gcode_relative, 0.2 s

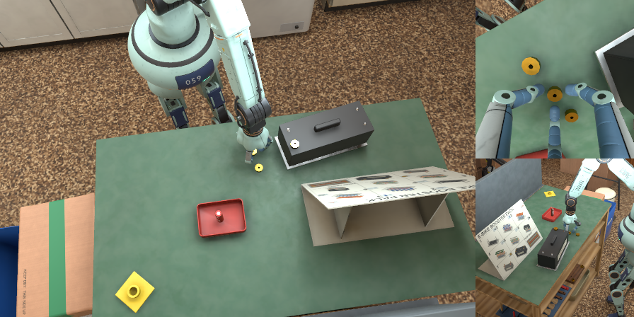R 440 21 22, 0 0 -100, 97 24 1, 39, tips 0 -27 146, 24 14 146, -24 14 147. Base. Camera 850 -241 1097, -35 18 -92, 51 86 -3

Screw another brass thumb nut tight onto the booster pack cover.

G91 G1 X-0.4 Y-0.2 Z-6.4 A0.0 B0.0 C0.0 S32.5
M100 (thumb) 0.0 1.5 0.0
M100 (index) -0.9 -1.0 0.0
M100 (middle) 0.9 -0.5 0.0
